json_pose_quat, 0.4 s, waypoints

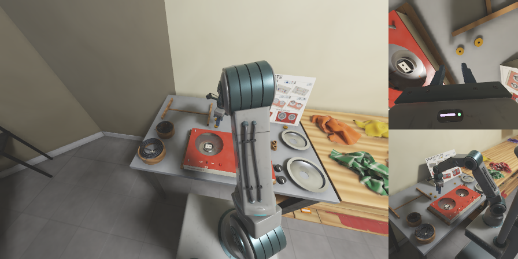R 569 108 87, 3 0 -100, 94 -34 3, 41. Base. Camera 1 164 633, 65 11 -75, 17 -99 0
{"arm": {"position": [0.569, 0.108, 0.087], "rotation": [0.010, 0.818, 0.576, 0.012], "gripper": 0.041}, "base": [0.000, 0.000, 0.000]}

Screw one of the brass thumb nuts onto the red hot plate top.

{"arm": {"position": [0.600, 0.122, 0.044], "rotation": [-0.003, 0.737, 0.676, -0.001]}}
